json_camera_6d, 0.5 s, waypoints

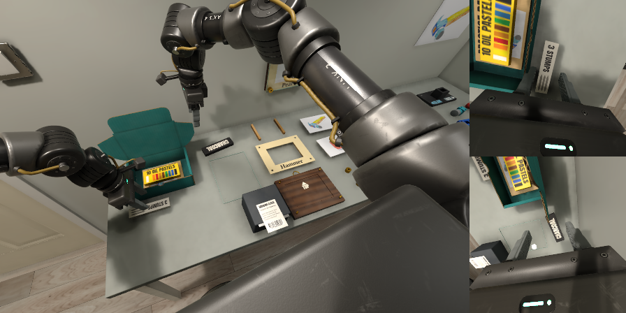R -140 -139 699, -9 65 76, -33 -74 59, 69. L -293 136 650, 25 54 81, 34 74 -59, 46. Base. Head -26 52. Camera 670, 0 -62 -78
{"right": {"position": [-0.140, -0.139, 0.699], "rotation": [-0.941, 0.192, -0.279, -0.326, -0.737, 0.592], "gripper": 0.069}, "left": {"position": [-0.293, 0.136, 0.650], "rotation": [0.909, -0.416, -0.002, 0.335, 0.735, -0.589], "gripper": 0.046}, "base": [0.000, 0.000, 0.000], "head": [-0.451, 0.899]}

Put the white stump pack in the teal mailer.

{"right": {"position": [-0.140, -0.139, 0.700], "rotation": [-0.941, 0.192, -0.278, -0.325, -0.738, 0.591], "gripper": 0.019}, "left": {"position": [-0.296, 0.174, 0.696], "rotation": [0.909, -0.416, -0.003, 0.335, 0.736, -0.588], "gripper": 0.046}, "base": [0.000, 0.000, 0.000], "head": [-0.450, 0.899]}
